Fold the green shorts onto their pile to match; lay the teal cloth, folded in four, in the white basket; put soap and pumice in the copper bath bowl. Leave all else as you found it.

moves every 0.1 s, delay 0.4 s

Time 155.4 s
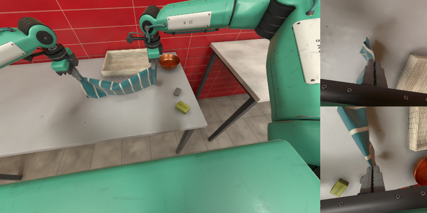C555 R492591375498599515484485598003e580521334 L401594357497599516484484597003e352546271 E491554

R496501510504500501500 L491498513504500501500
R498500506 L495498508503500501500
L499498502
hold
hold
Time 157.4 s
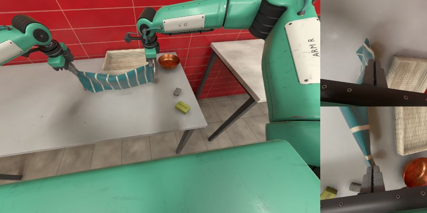C555 R488592382496597524484476596003e576521335 L393593366496597525485475596003e352547271 E491554

hold
hold
hold
hold
hold
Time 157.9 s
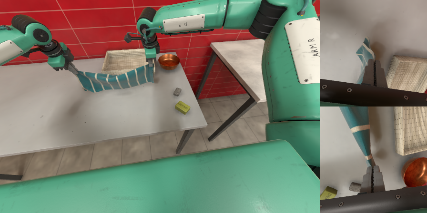C555 R488592382496597524484476596003e576521335 L393593366496597525485475596003e352547271 E491554

hold
hold
hold
hold
hold
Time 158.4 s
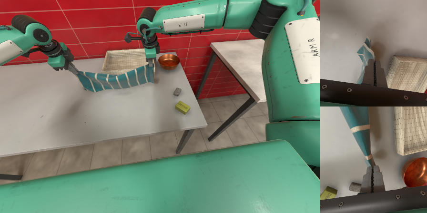C555 R488592382496597524484476596003e576521335 L393593366496597525485475596003e352547271 E491554

hold
hold
hold
L499499499
L498499499
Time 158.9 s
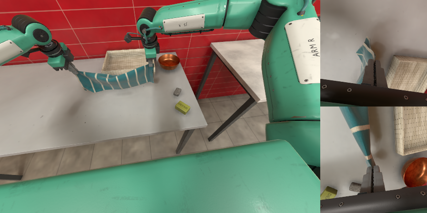C555 R488592382496597524484476596003e576521335 L393593366496597525485475596003e352547271 E491554

L497499498
L496498498
L496498498
L497499498
hold
